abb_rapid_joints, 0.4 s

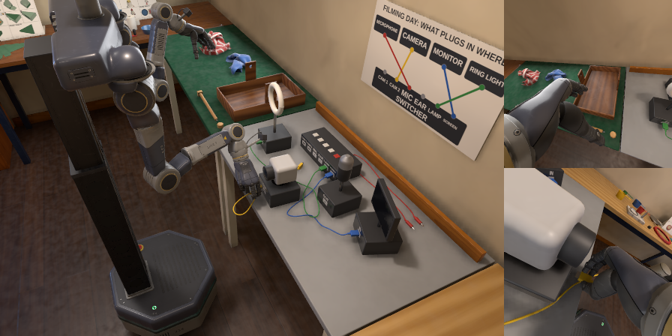R joints 13 6 -31 84 -33 -98 114, 410 -245 45, 13 -1 -99, -10 -100 0, 14, tips 14 33 124, 23 61 125, 4 61 124, -10 43 56, -22 42 51. L joints 34 31 0 123 21 -112 25, 441 331 361, 24 -35 -91, -82 -57 0, 96, tips 15 12 123, 21 -106 124, 4 -106 125, -13 -107 122, -28 -104 102. Torso joints 732. Base. Camera 23 -1111 1011, 30 68 -67, 91 -41 -1
T_ROB_R: MoveAbsJ [12.9,6.4,-31.4,84.0,-33.4,-98.1,113.8], vmax, fine, tool0;
T_ROB_R: g_MoveTo 13.5;
T_ROB_R: Set_thumb [14.1,32.8,123.5];
T_ROB_R: Set_index [22.5,61.4,124.8];
T_ROB_R: Set_middle [3.6,61.2,124.3];
T_ROB_R: Set_ring [-10.3,42.9,55.8];
T_ROB_R: Set_little [-21.9,41.6,51.2];
T_ROB_L: MoveAbsJ [33.9,30.6,-0.3,123.4,20.7,-112.2,24.9], vmax, fine, tool0;
T_ROB_L: g_MoveTo 96.0;
T_ROB_L: Set_thumb [15.0,12.0,123.1];
T_ROB_L: Set_index [21.1,-105.7,124.2];
T_ROB_L: Set_middle [4.0,-106.2,125.3];
T_ROB_L: Set_ring [-12.5,-106.9,121.5];
T_ROB_L: Set_little [-28.1,-104.4,102.2];
Set_torso [732.2];
Set_base [0.0,0.0,0.0];

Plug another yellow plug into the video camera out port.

T_ROB_R: MoveAbsJ [12.9,5.5,-31.5,84.2,-34.7,-96.6,115.1], vmax, fine, tool0;
T_ROB_R: g_MoveTo 0.6;
T_ROB_R: Set_thumb [18.1,69.8,105.5];
T_ROB_R: Set_index [20.4,42.3,116.8];
T_ROB_R: Set_middle [5.4,44.0,115.2];
T_ROB_R: Set_ring [-10.6,42.4,56.0];
T_ROB_R: Set_little [-21.2,40.7,52.1];
